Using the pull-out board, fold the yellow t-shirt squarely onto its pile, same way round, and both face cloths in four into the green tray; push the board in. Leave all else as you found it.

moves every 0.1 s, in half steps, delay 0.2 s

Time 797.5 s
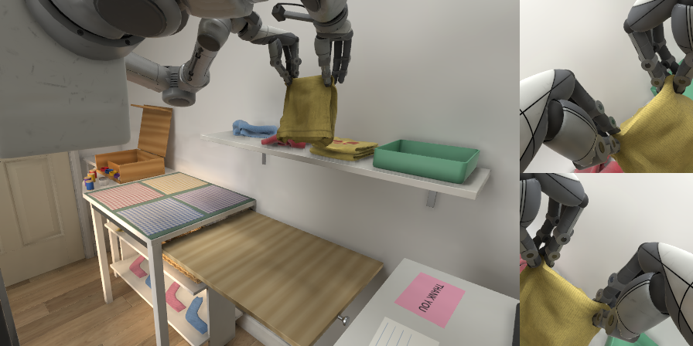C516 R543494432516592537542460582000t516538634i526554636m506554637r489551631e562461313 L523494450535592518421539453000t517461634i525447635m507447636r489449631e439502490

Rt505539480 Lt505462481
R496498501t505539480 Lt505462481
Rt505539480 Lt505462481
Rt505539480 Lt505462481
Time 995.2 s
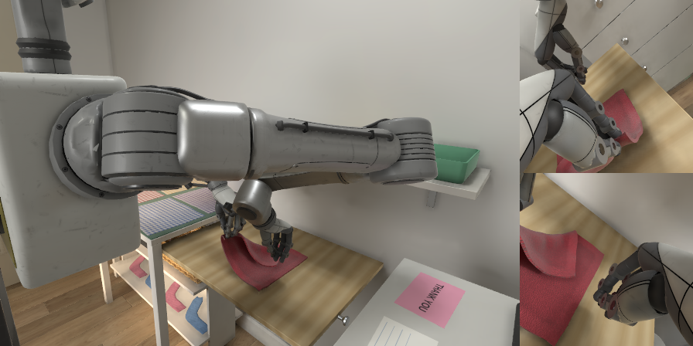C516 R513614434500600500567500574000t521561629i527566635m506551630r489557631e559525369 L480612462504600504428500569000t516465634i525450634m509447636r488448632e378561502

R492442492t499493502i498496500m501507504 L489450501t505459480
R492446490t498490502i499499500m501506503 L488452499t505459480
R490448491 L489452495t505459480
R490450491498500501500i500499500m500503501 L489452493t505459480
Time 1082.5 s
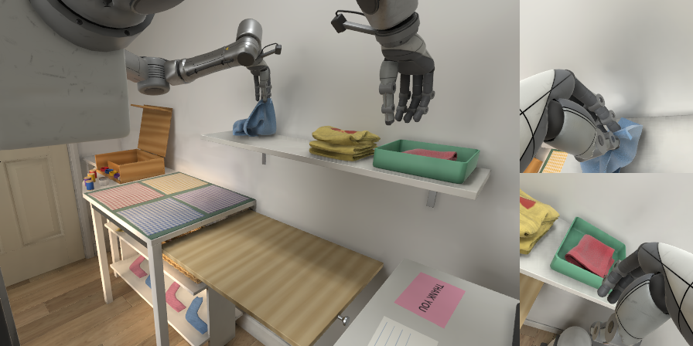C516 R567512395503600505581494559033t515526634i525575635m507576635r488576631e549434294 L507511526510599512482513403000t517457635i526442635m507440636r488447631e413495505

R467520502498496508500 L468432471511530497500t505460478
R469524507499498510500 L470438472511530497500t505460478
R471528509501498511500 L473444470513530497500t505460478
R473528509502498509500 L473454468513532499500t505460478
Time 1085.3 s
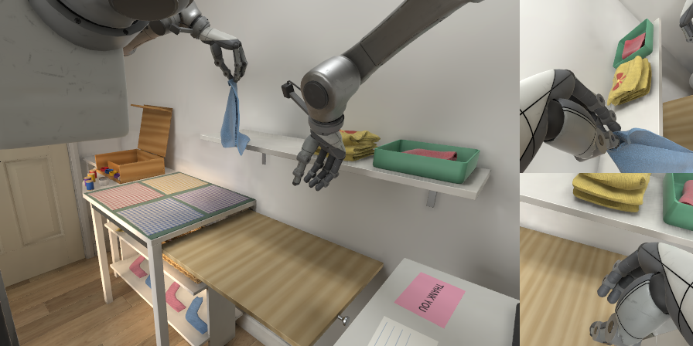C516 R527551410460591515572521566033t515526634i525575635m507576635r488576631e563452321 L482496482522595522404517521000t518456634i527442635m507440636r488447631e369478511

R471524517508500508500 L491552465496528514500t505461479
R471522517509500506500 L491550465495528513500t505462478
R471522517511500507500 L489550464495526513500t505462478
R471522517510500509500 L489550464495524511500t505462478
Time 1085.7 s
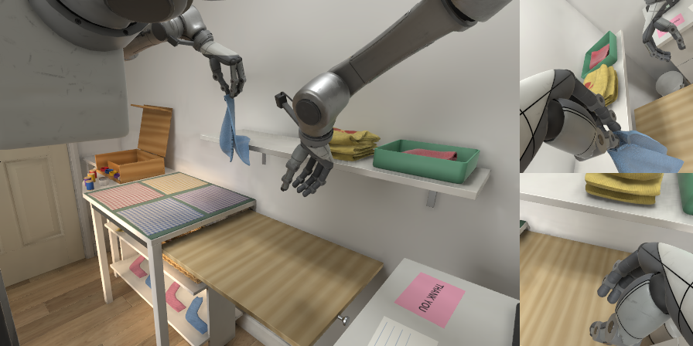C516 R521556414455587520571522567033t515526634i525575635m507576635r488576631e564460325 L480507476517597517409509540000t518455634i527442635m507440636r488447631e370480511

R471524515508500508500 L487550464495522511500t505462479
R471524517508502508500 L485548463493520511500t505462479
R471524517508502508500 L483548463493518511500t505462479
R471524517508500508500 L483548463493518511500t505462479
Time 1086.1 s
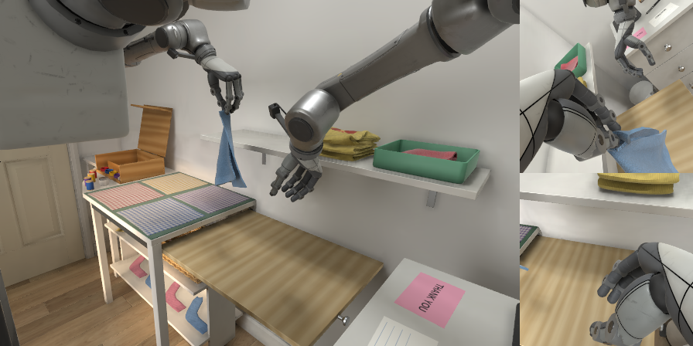C516 R515561418450583525570522568033t515526634i525575635m507576635r488576631e565468327 L478518468511599511417503556000t518455634i527442635m507440636r488447631e373484511

R473520516507500506500 L484542467494518509500t505462479
R483512508505500503500 L491524479t505462479
Lt505462479
Lt505462479
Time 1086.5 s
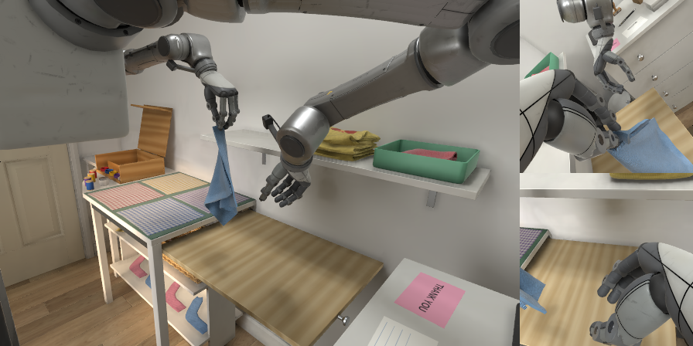C516 R509566422445578529569522569033t515526634i525575635m507576635r488576631e565478330 L475528461504600505425500566000t518455634i527442635m507440635r488447631e375488511

Lt505462479
Lt505462479
Lt505462479
R501500498 L500498500t505462479
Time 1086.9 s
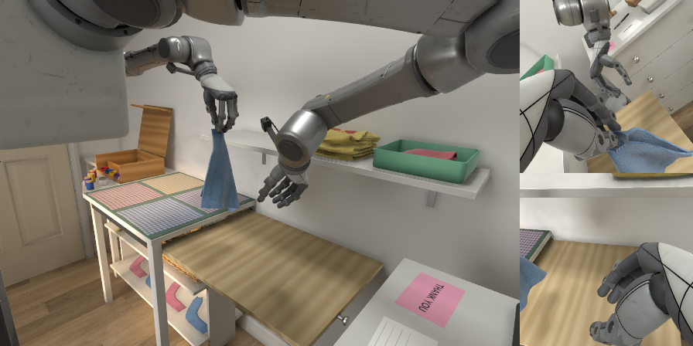C516 R509566423445578530569522569033t515526634i525575635m507576635r488576631e564479329 L474529460504600504426500567000t518455634i527442635m507440635r488447631e375489511

R502500499 L501498498t505462479
L501498498t505462479
Lt505462479
Lt505462479
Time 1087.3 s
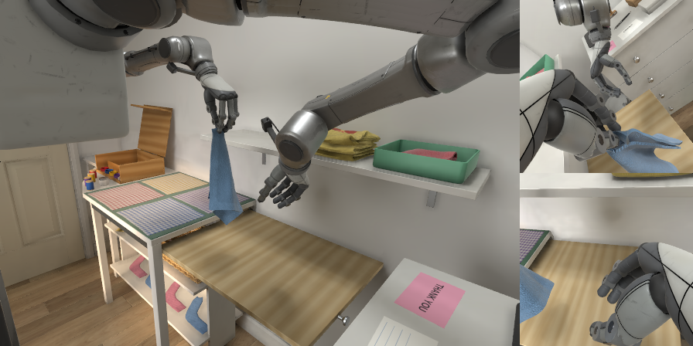C516 R509566423445578530569522569033t515526634i525575635m507576635r488576631e564479329 L475529460504600504426500567000t518455634i527442635m507440635r488447631e375489511

Lt505462479
Lt505462479
Lt505462479
Lt505462479
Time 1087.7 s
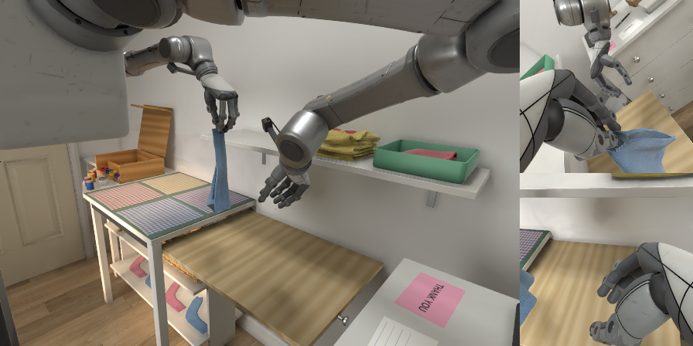C516 R509566423445578530569522569033t515526634i525575635m507576635r488576631e564479329 L475529460504600504426500567000t518455634i527442635m507440635r488447631e376489511

L499500498t505462479
R499508498e502502509 L499508498t505462479e502504501
R499522498e502518509 L499522498t505462479e502518501
R496538499e500536506 L498536499t505462479e502536501
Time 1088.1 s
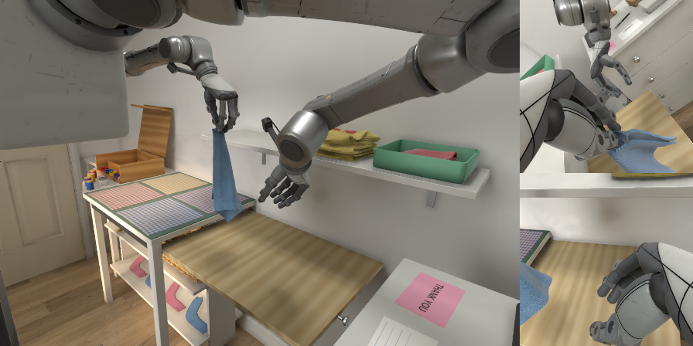C516 R509566423445578530569522569033t515526634i525575635m507576635r488576631e564479329 L475529460504600504426500567000t518455634i527442635m507440635r488447631e376489511

R496550499e499550504 L498550499t505462479e501550498
R498544499e499544504 L498544499t505462479e502544499
R499538498e501538504 L499538498t505462479e502538501
R499538498e501540504 L497536497t505462479e504540501
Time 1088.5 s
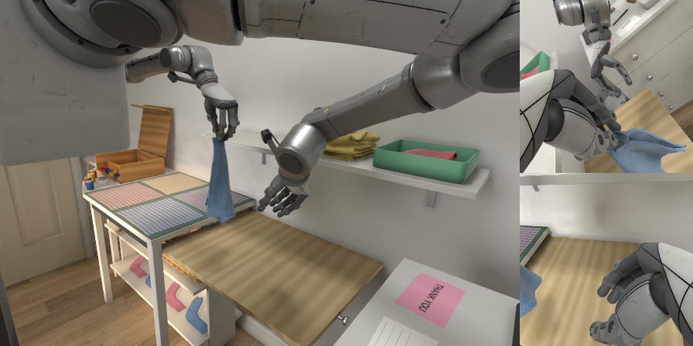C516 R509574423445578530569522569033t515526634i525575635m507576635r488576631e564485330 L475537460504600504426500567000t518455634i527442635m507440635r488447631e375495510

R499542498e501544504 L497540497t505462479e502546501
R498544499e501546504 L498544499t505462479e502548501
R498544499e501546504 L500546500t505462479e504548501
R498540499e501542502 L498540499t505462479e504544501
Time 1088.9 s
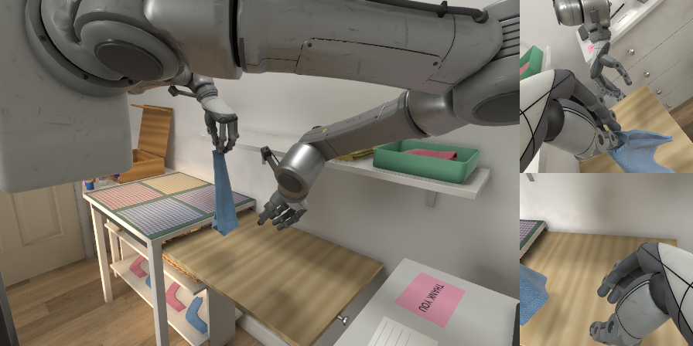C516 R509583423445578530569522569033t515526634i525575635m507576635r488576631e564494330 L475546460504600504426500567000t518455634i527442635m507440635r488447631e375504511

R499528498e501532502 L499528498t505462479e504534501
R499512498 Lt505462479e504518501
Lt505462479
Lt505462479
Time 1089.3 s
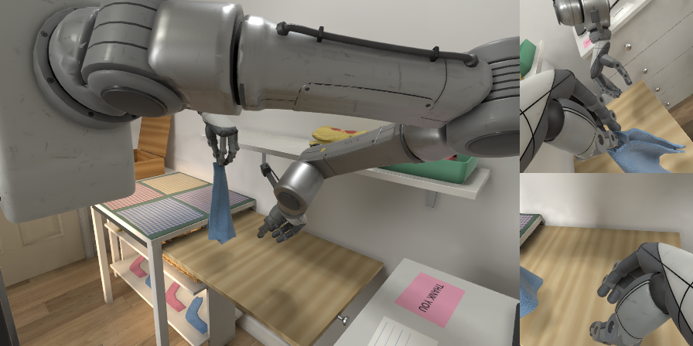C516 R509591423445578530569522569033t515526634i525575635m507576635r488576631e565503330 L475554460504600504426500567000t518455634i527442635m507440635r488447631e376513511

Lt505462479
Lt505462479
Lt505462479
Lt505462479
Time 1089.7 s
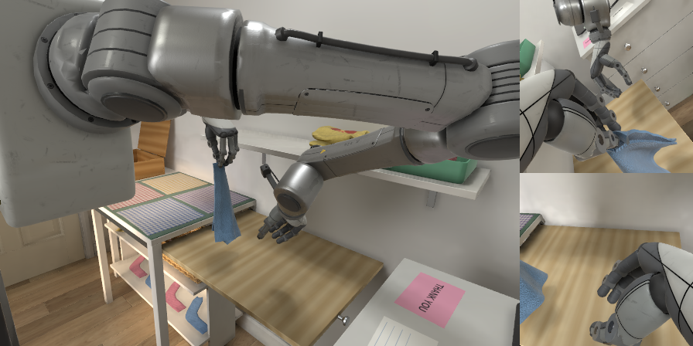C516 R509591423445578530569522569033t515526634i525575635m507576635r488576631e565503330 L475554460504600504426500567000t518455634i527442635m507440635r488447631e376513511

Lt505462479
Lt505462479
Lt505462479
Lt505462479
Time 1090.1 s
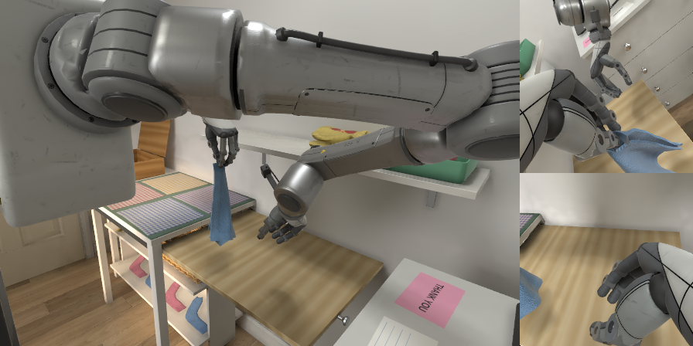C516 R509591423445578530569522569033t515526634i525575635m507576635r488576631e565503330 L475554460504600504426500567000t518455634i527442635m507440635r488447631e376513511

Lt505462479
Lt505462479
Lt505462479
Lt505462479
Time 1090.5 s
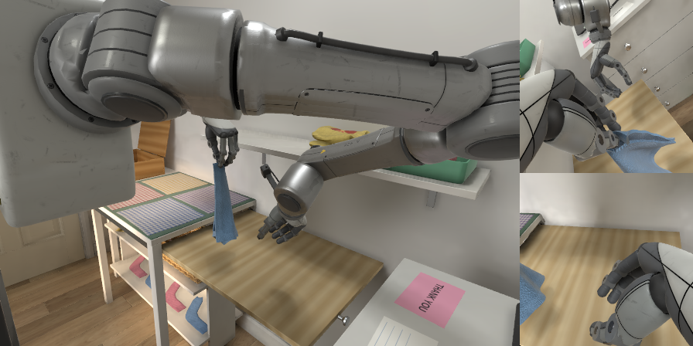C516 R509591423445578530569522569033t515526634i525575635m507576635r488576631e565503330 L475554460504600504426500567000t518455634i527442635m507440635r488447631e376513511

Lt505462479
Lt505462479
Lt505462479
Lt505462479
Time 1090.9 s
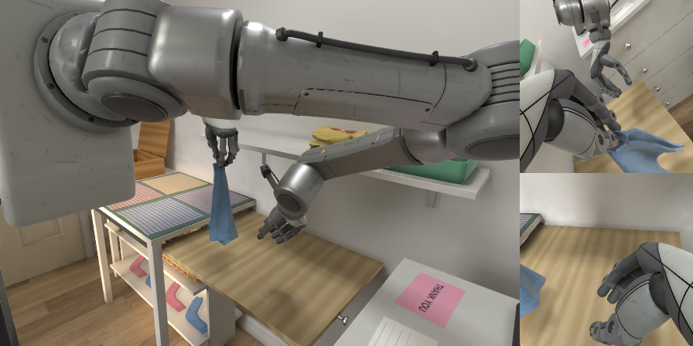C516 R509591423445578530569522569033t515526634i525575635m507576635r488576631e565503330 L475554460504600504426500567000t518455634i527442635m507440635r488447631e376513511

Lt505462479
Lt505462479
Lt505462479
Lt505462479
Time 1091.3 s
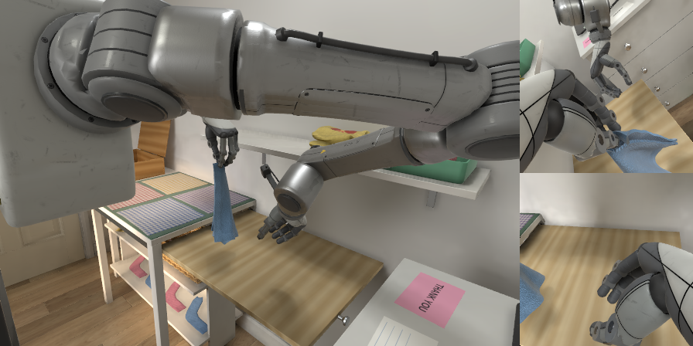C516 R509591423445578530569522569033t515526634i525575635m507576635r488576631e565503330 L475554460504600504426500567000t518455634i527442635m507440635r488447631e376513511

Lt505462479
Lt505462479
Lt505462479
Lt505462479
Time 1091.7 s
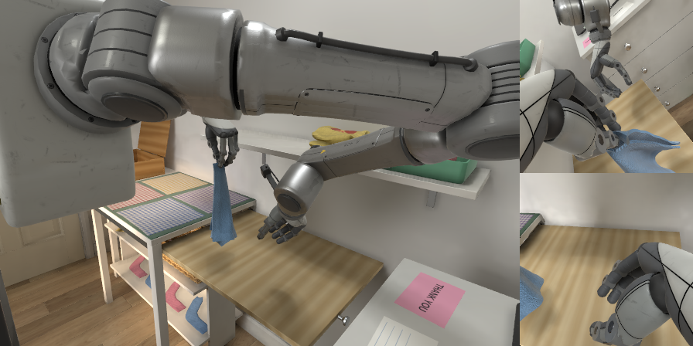C516 R509591423445578530569522569033t515526634i525575635m507576635r488576631e565503330 L475554460504600504426500567000t518455634i527442635m507440635r488447631e376513511

Lt505462479
Lt505462479
Lt505462479
Lt505462479
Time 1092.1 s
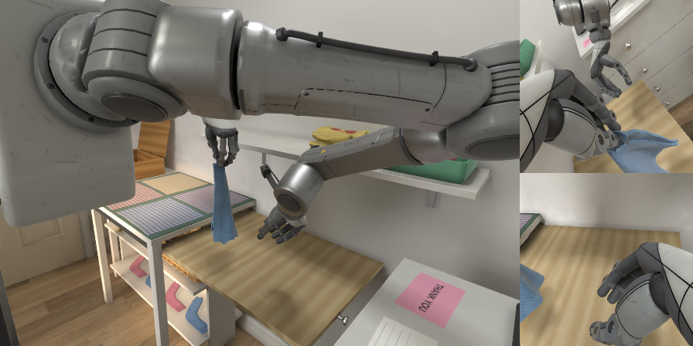C516 R509591423445578530569522569033t515526634i525575635m507576635r488576631e565503330 L475554460504600504426500567000t518455634i527442635m507440635r488447631e376513511

Lt505462479
Lt505462479
Lt505462479
Lt505462479
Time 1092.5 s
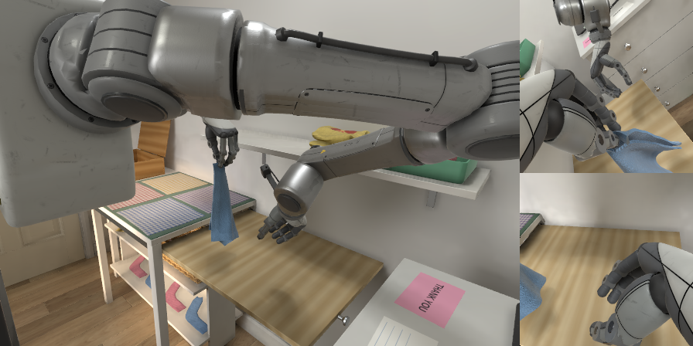C516 R509591423445578530569522569033t515526634i525575635m507576635r488576631e565503330 L475554460504600504426500567000t518455634i527442635m507440635r488447631e376513511

Lt505462479
Lt505462479
Lt505462479
Lt505462479
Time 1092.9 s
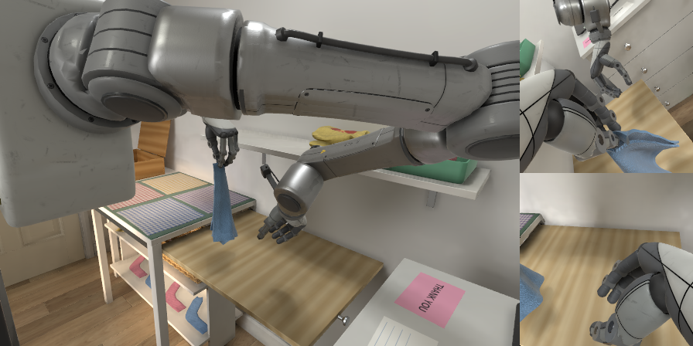C516 R509591423445578530569522569033t515526634i525575635m507576635r488576631e565503330 L475554460504600504426500567000t518455634i527442635m507440635r488447631e376513511

Lt505462479
Lt505462479
Lt505462479
Lt505462479
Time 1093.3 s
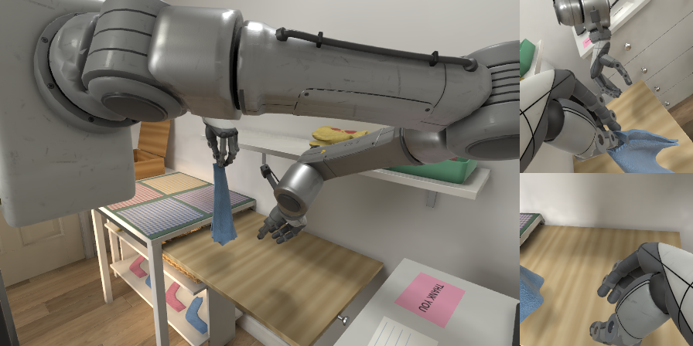C516 R509591423445578530569522569033t515526634i525575635m507576635r488576631e565503330 L475554460504600504426500567000t518455634i527442635m507440635r488447631e376513511

Lt505462479
Lt505462479
Lt505462479
Lt505462479
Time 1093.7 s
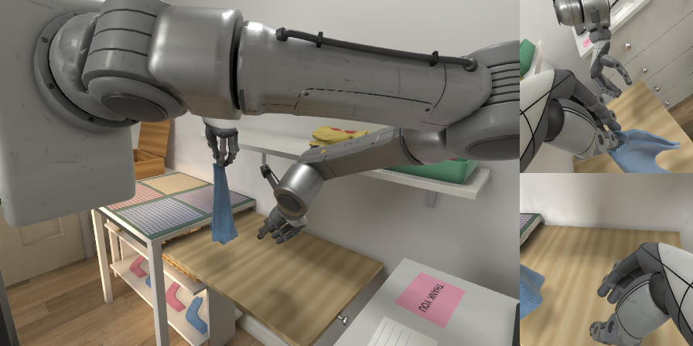C516 R509591423445578530569522569033t515526634i525575635m507576635r488576631e565503330 L475554460504600504426500567000t518455634i527442635m507440635r488447631e376513511

Lt505462479
Lt505462479
Lt505462479
Lt505462479
Lt505462479
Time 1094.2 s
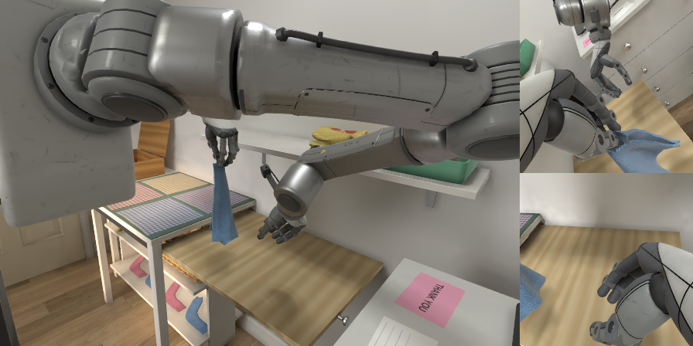C516 R509591423445578530569522569033t515526634i525575635m507576635r488576631e565503330 L475554460504600504426500567000t518455634i527442635m507440635r488447631e376513511

Lt505462479
Lt505462479
Lt505462479
Lt505462479
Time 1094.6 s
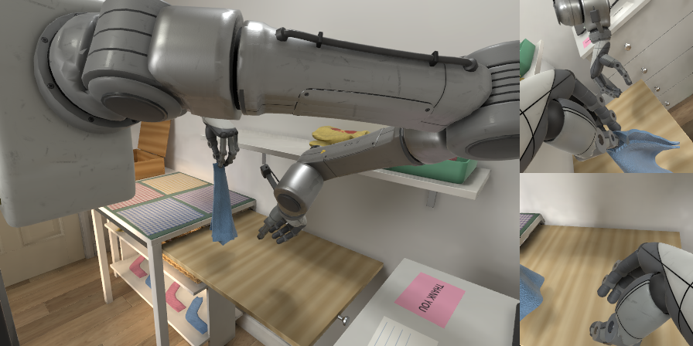C516 R509591423445578530569522569033t515526634i525575635m507576635r488576631e565503330 L475554460504600504426500567000t518455634i527442635m507440635r488447631e376513511

Lt505462479
Lt505462479
Lt505462479
R499500504500502500500 L502498501500492500500t505462479
R501500511501504502500 L506500502498482499500t505462479
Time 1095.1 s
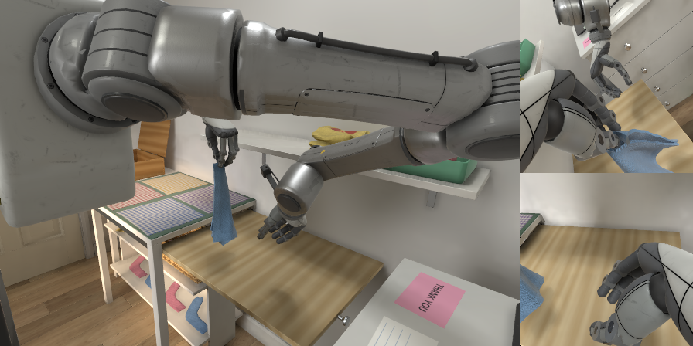C516 R509591423445578530569522569033t515526634i525575635m507576635r488576631e565503330 L475554460504600504426500567000t518455634i527442635m507440635r488447631e376513511

R505502514501504502500 L510500503498476501500t505462479
R504502516501504502500 L512500503498474501500t505462479
R504502516501504502500 L512498503498474499500t505462479
R502500515501504502500 L510498501498474499500t505462479
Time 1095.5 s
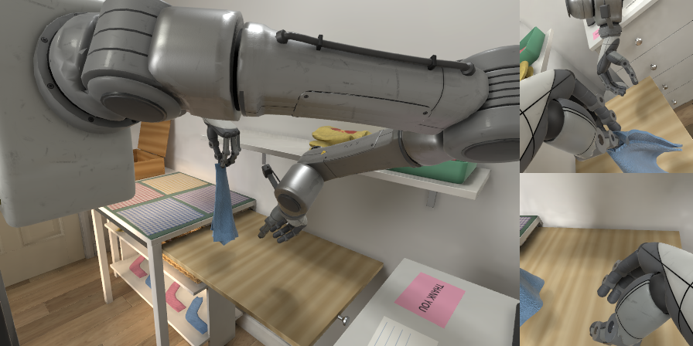C516 R510592425445577532570522568033t515526634i525575635m507576635r488576631e564504331 L476555461503600504418500557000t518455634i527442635m507440636r488447631e376515510

R505500514501504502500 L510498503500474500500t505462478
R505502514501504502500 L510500503500474500500t505462478
R505502514501504502500 L512500503498474499500t505462478
R504502516501504502500i500499500m500499500 L510500503498474501500t505462478
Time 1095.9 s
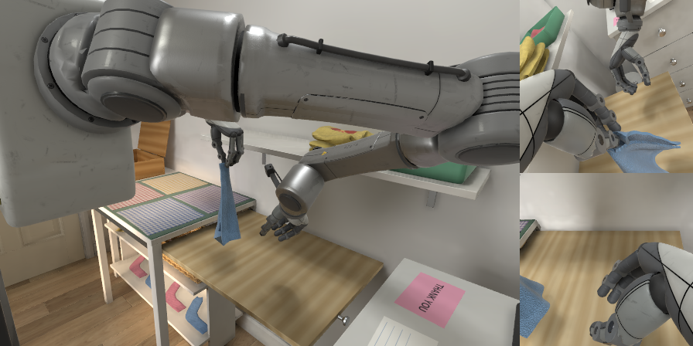C516 R511592428444575534571523566033t515526634i525575635m507576635r488576631e564506333 L479555462502600503408501540000t518455634i527442635m507440636r488447631e377518510

R502502515501504502500 L510500503498474501500t505462478
R502500515502504501500 L510500501500474500500t505462478
R505500514502504501500 L510500501500474500500t505462478
R505502514503504503500 L510498501500474500500t505462478m499515493
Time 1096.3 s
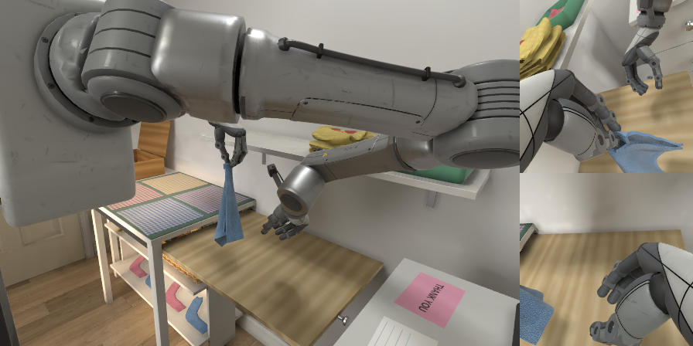C516 R512593432443574536573524564032t515526634i525575635m507575635r488576631e564507334 L481555462501600501403500522000t518455634i527442635m507440636r488447631e380522509

R503502513503504503500 L510498501498474499500t505462479
R502502515501504502500 L510500501500474500500t505462479
R504502516501504502500 L511500499499474502500t505462479
R504502516501504502500t500501500r500499500 L511500499499474502500t505462479
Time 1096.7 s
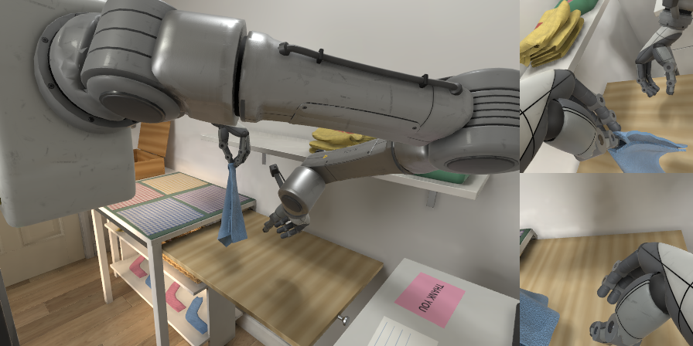C516 R513593435443573539574524563032t515526634i525574635m507575635r488576631e564509335 L484555463501600500400501504000t518455634i527442635m506440636r488447631e384525508

R505502514501506502500 L513498497500474500500t505462479
R505500514 L511498497500474500500t505462479
R505500514501504502500 L511498497500474500500t505462479
R502500515501504502500 L511500499502474501500t505462479
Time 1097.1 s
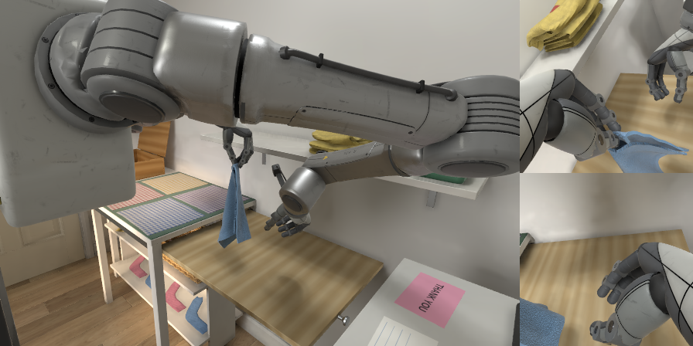C516 R515594439443571541576525560032t515527634i525574635m507575635r488575631e564511337 L487555463500600500401500485000t518455634i527442635m506440636r488447631e389529507

R502502515501504502500 L511500499502474501500t505462479
R504502516501504502500i500499500m500499500 L511498499499476502500t505462479
R504502516501504502500 L509498498499474502500t505462479
R502502515502506501500 L509500496500474500500t505462479
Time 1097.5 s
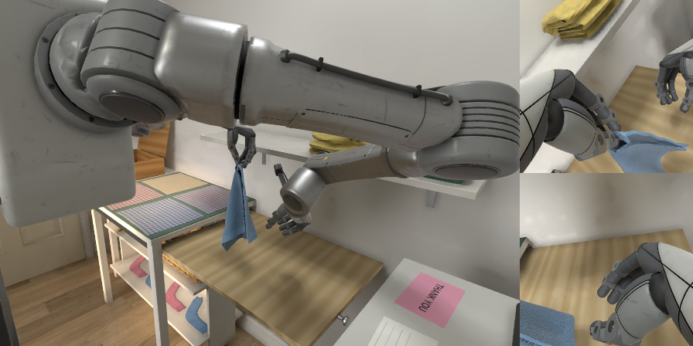C516 R516595442443570543577526559031t515527634i525574635m507575635r488575631e563512339 L489555463499600500406499467000t518455634i527442635m506440636r488447631e396531505

R503500513502506501500 L511500497500474500500t505462479
R503500513501504502500 L511498499499474502500t505462479
R505502514501504502500 L511498499501474502500t505462479
R504502516501504502500e498504516 L511500499502474501500t505462479
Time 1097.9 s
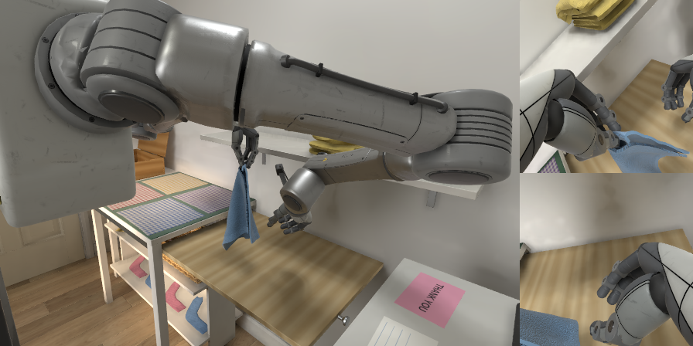C516 R517595446444569546578527556031t515527634i525574635m507574635r488575631e563514341 L492556463499600498414498450000t518455634i527442635m506439636r488447631e403534503

R502502515503504503500e498504516 L509500496500476500500t505462479e532488496
R502500515503504503500e498504514 L509498496500476500500t505462479e530472504
R502500509e497506510 L506496500500482500500t505462479e521474506
Lt505462479
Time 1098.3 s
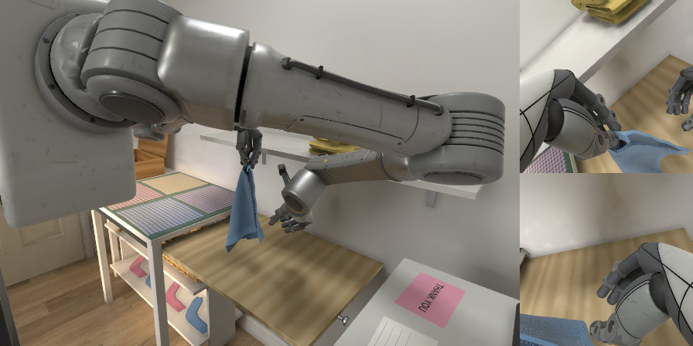C516 R518596449443566549579528555031t515527634i525574635m507574635r488575631e562515343 L494556462498600498424497435000t518455634i527442635m506439636r488447631e410534501

Lt505462479
R496498499 Lt505462479
Lt505462479
Lt505462479
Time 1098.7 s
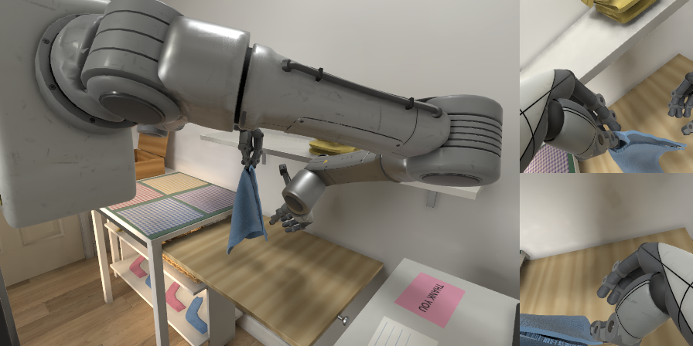C516 R519596450443566549579528554031t515527634i525574635m507574635r488575631e562516343 L495556462498600498428497431000t518455634i527442635m506439636r488447631e413531501

Lt505462479
Lt505462479
Lt505462479
Lt505462479
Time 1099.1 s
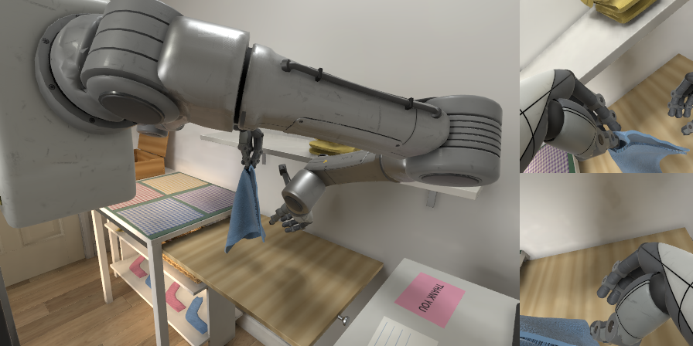C516 R519596450443566549579528554031t515527634i525574635m507574635r488575631e562516343 L495556462498600498428497431000t518455634i527442635m506439636r488447631e413531501

Lt505462479
Lt505462479
Lt505462479
Lt505462479
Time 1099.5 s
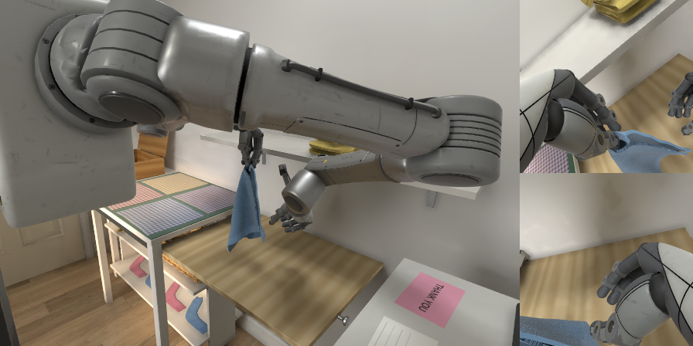C516 R518596450443566549579528554031t515527634i525574635m507574635r488575631e562516343 L495556462498600498428497431000t518455634i527442635m506439636r488447631e413531501

Lt505462479
Lt505462479
Lt505462479
Lt505462479
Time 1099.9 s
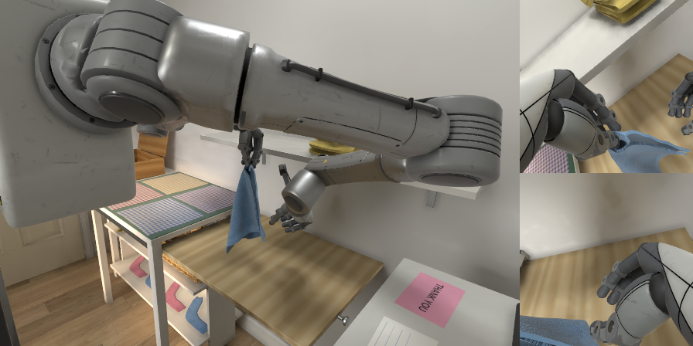C516 R518596450443566549579528554031t515527634i525574635m507574635r488575631e562516343 L495556462498600498428497431000t518455634i527442635m506439636r488447631e413531501

Lt505462479
Lt505462479
Lt505462479
Lt505462479
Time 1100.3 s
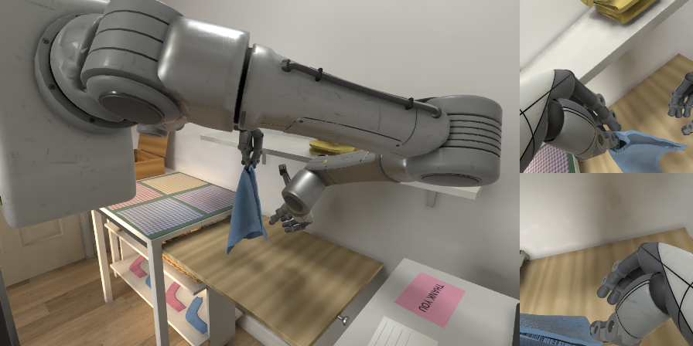C516 R518596450443566549579528554031t515527634i525574635m507574635r488575631e562516343 L495556462498600498428497431000t518455634i527442635m506439636r488447631e413531501

Lt505462479
Lt505462479
Lt505462479
Lt505462479
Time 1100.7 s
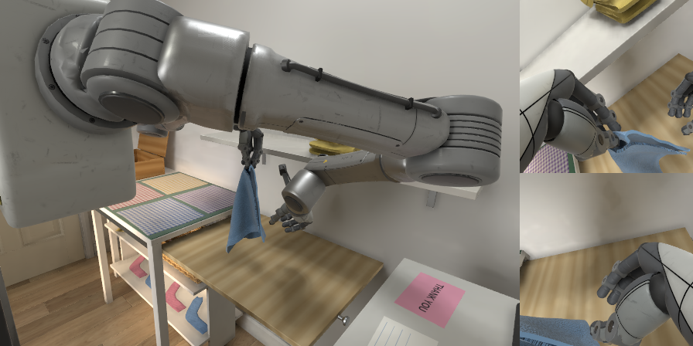C516 R518596450443566549579528554031t515527634i525574635m507574635r488575631e562516343 L495556462498600498428497431000t518455634i527442635m506439636r488447631e413531501

Lt505462479
L496498499500498500500t505462479
L494498498500492500500t505462479e503486505
L492498500500484500500t505462479e508468510
L490498499502480501500t505462479e512460511
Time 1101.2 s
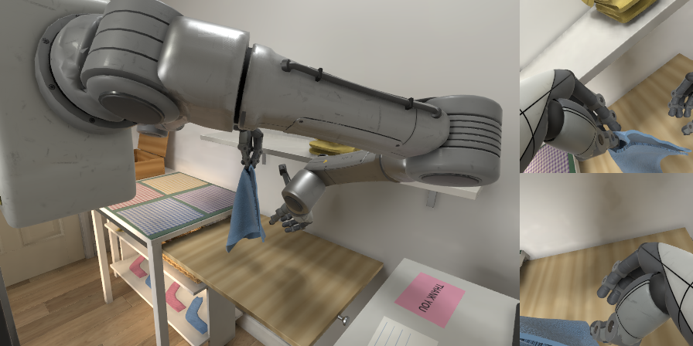C516 R518596450443566549579528554031t515527634i525574635m507574635r488575631e562516343 L495556462498600498429497430000t518455634i527442635m506439636r488447631e413531501

L490498499502480501500t505462479e512462509
L490496499500480500500t505462479e513464507
L490496499500480500500t505462479e512460509
L488498499500480500500t505462479e513460507
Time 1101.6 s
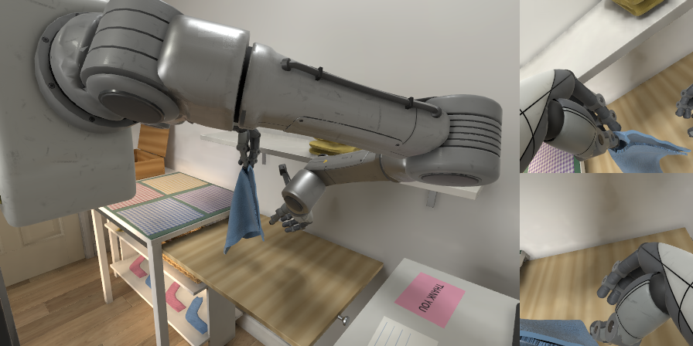C516 R519596450443566549579528554031t515527634i525574635m507574635r488575631e562516343 L493556462498600499439498421000t518455634i527442635m506439636r488447631e415524503

L489498501502478501500t505462479e515460506
L489496501502478501500t505462479e515460504
L490496499500480500500t505462479e514460504
L490496499500480500500t505462479e514458504
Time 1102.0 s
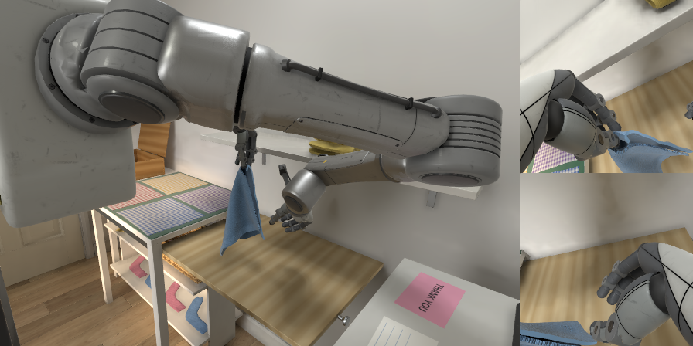C516 R518596450443566549579528554031t515527634i525574635m507574635r488575631e562516343 L492556463499600499451498413000t518455634i527442635m506439636r488447631e418516504

L490498499500480500500t505462479e516460500
L490498499502480499500t505462479e514460502
L488498499502480501500t505462479e515462500
L488496499500480500500t505462479e515460498
